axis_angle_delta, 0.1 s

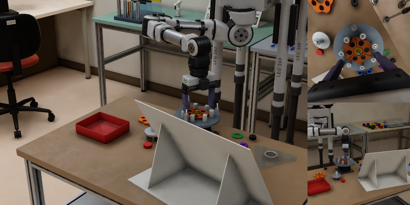R 658 46 907, 0 1 -100, -88 48 1, 96. Base. Camera 2000 778 1591, -75 -52 -40, -56 83 -1

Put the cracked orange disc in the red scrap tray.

position: 0.0 0.0 -0.8
base: 0.0 0.0 0.0
